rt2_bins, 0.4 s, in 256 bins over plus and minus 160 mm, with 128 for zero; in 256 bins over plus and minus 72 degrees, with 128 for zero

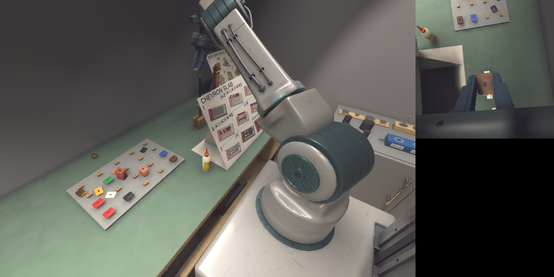R 596 -321 311, 2 47 -88, 100 -5 0, 22. Base. Camera 82 300 562, 46 -63 -62, -80 -60 1

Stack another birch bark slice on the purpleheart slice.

0 128 105 115 128 129 131 226 128 128 128
